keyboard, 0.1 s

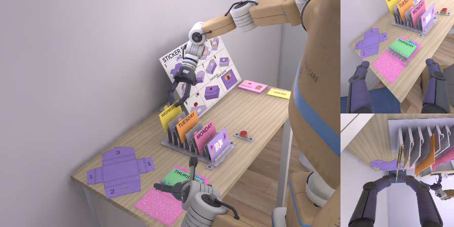R -50 681 1128, -41 63 -66, 78 -12 -61, 4, tips 0 -10 146, 0 10 146. L -34 699 698, -19 60 78, 98 21 7, 126, tips 0 75 146, 0 -74 147. Base. Camera 820, -5 54 84, 99 10 0

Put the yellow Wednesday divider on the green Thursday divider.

R> d1 x3 thumb 0 2 0 index 0 -1 0
